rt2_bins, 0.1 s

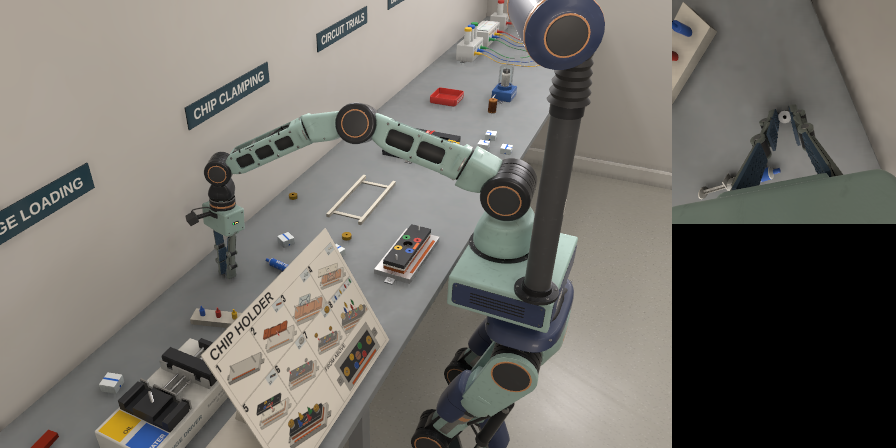R 679 209 24, 2 10 -99, 97 -26 -1, 20. Base. Camera -231 1221 1011, 42 -73 -55, -88 -47 -4

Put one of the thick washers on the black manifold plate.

0 126 124 142 128 128 128 225 128 128 128
